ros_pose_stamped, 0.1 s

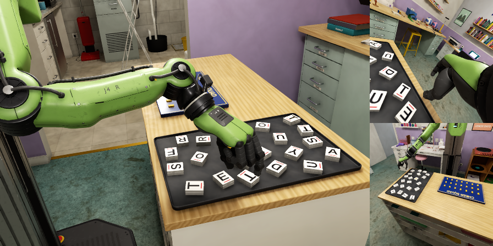R 454 -518 968, 16 -14 -98, 43 -88 19, 32, tips 15 15 125, 15 79 125, 6 44 74, -10 40 66. Base. Camera 188 -940 1344, 29 83 -48, 93 -37 -7
pose: {position: {x: 0.4545, y: -0.5181, z: 0.9680}, orientation: {x: 0.968, y: 0.226, z: 0.061, w: 0.086}}
gripper: {position: 0.0320}
thumb: {thumb_x: 0.0151, thumb_y: 0.0146, thumb_z: 0.1246}
index: {index_x: 0.0152, index_y: 0.0795, index_z: 0.1252}
middle: {middle_x: 0.0059, middle_y: 0.0436, middle_z: 0.0739}
ring: {ring_x: -0.0103, ring_y: 0.0399, ring_z: 0.0661}
base: {forward: 0.0000, left: 0.0000, turn_left: 0.000}

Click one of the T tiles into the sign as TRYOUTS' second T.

pose: {position: {x: 0.4727, y: -0.4882, z: 0.9506}, orientation: {x: 0.982, y: 0.177, z: 0.058, w: 0.030}}
thumb: {thumb_x: 0.0151, thumb_y: 0.0144, thumb_z: 0.1246}
index: {index_x: 0.0152, index_y: 0.0792, index_z: 0.1259}
middle: {middle_x: 0.0059, middle_y: 0.0436, middle_z: 0.0741}
ring: {ring_x: -0.0103, ring_y: 0.0399, ring_z: 0.0662}
